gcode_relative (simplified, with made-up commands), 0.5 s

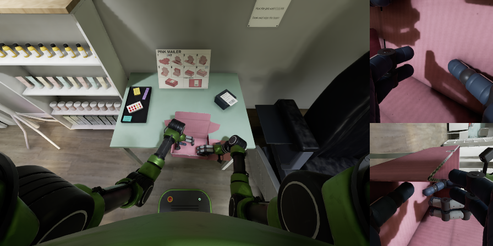R 394 -96 59, -1 96 -29, 0 29 96, 40, tips 0 -29 145, 12 28 146, -12 28 147. L 459 -22 33, -3 -55 -83, 4 83 -55, 39, tips 0 28 145, 12 -28 146, -12 -28 147. Base. Head 0 60. Camera 96 -1 936, 50 0 -87, 0 -100 0

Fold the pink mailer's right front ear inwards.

T1 G91 G1 X24.3 Y-30.7 Z5.9 A-0.7 B0.1 C-10.6 S39.6
T2 G91 G1 X0.0 Y0.0 Z0.0 A0.0 B0.0 C0.0 S64.8
T2 M100 (thumb) 0.0 1.3 0.2
